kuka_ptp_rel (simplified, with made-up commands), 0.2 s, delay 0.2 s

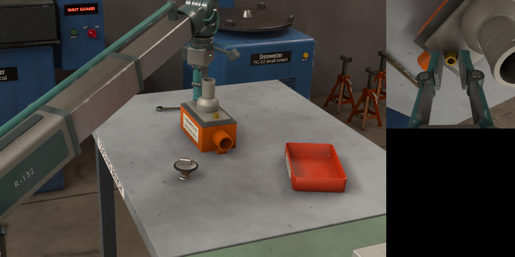R joints -40 104 206 206 0 -104 -98, 702 540 105, 0 0 -100, -67 -74 0, 21. Torso joints 617. Base. Camera 197 -816 635, 31 86 -40, 94 -33 2

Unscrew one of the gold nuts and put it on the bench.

PTP_REL {A1 0.02, A2 0.00, A3 -0.1, A4 -0.1, A5 0.05, A6 0.03, A7 22.95}
